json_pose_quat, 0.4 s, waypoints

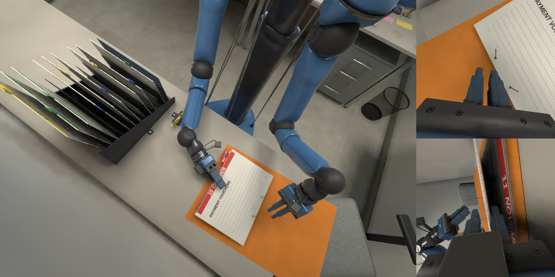R 519 280 38, 13 96 -23, 6 -24 -97, 22. L 462 480 83, 54 -3 -84, -35 -92 -19, 13. Base. Camera 681 260 760, -34 -19 -92, -69 71 11
{"right": {"position": [0.519, 0.280, 0.038], "rotation": [0.616, -0.784, 0.016, -0.067], "gripper": 0.022}, "left": {"position": [0.462, 0.480, 0.083], "rotation": [0.041, -0.939, 0.198, -0.279], "gripper": 0.013}, "base": [0.000, 0.000, 0.000]}

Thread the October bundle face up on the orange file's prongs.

{"right": {"position": [0.531, 0.233, 0.037], "rotation": [0.555, -0.827, -0.002, -0.086]}, "left": {"position": [0.490, 0.435, 0.099], "rotation": [-0.015, -0.923, 0.229, -0.309]}}
